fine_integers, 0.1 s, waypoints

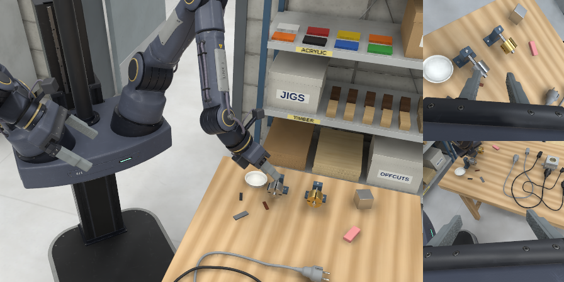R 412 -72 308, 28 68 -67, 94 -35 4, 110. L 483 369 125, 26 58 -77, 95 -2 30, 43. Camera 1224 -185 904, -71 37 -60, 45 89 0
41244,-7239,30755,-20711,-14633,-9438,11000,48338,36913,12466,-18841,-20287,-9397,4306

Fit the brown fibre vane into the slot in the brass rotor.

41172,-7214,30766,-20700,-14637,-9449,11000,48324,34679,9466,-19013,-17532,-9406,4305
